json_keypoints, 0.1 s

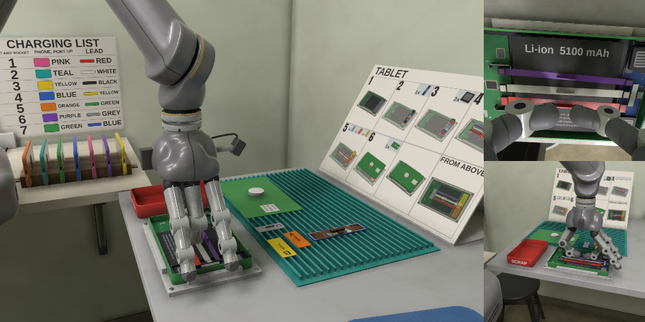R 388 -279 834, 0 0 -100, -17 -99 0, 9, tips 0 -17 157, 30 119 162, 0 15 160, -30 117 163. Camera 146 -830 1152, 51 81 -31, 85 -53 0
{"arm": {"points": [388.3, -278.7, 954.3, 390.6, -264.3, 834.2, 385.6, -293.3, 834.3], "thumb": [0.0, -17.4, 157.1], "index": [30.3, 119.4, 161.6], "middle": [0.0, 15.4, 159.7], "ring": [-30.3, 117.5, 163.2]}}

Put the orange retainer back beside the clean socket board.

{"arm": {"points": [403.2, -285.3, 971.2, 405.9, -267.5, 851.2, 399.8, -303.4, 851.2], "thumb": [0.0, -21.2, 158.1], "index": [30.3, 123.8, 157.3], "middle": [0.0, 18.6, 160.0], "ring": [-30.3, 124.1, 157.2]}}
